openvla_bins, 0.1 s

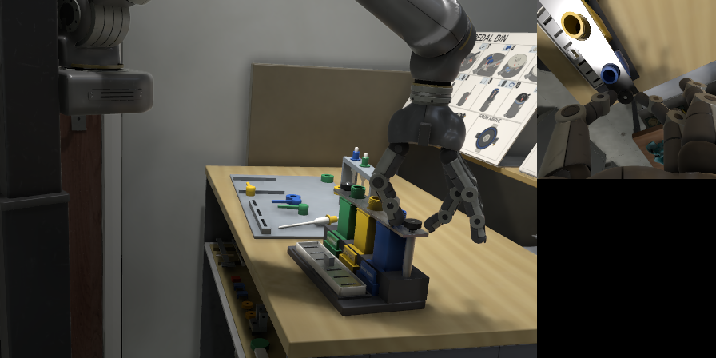R 229 57 897, -6 97 24, 95 13 -28, 31, tips 0 -28 176, 30 95 176, 0 26 178, -30 95 176. Base. Camera 1234, 6 -97 -24

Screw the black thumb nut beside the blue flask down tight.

129 128 128 130 99 121 54 128 128 128 128 136 123 128 128 128 128 134 124 128 128 128
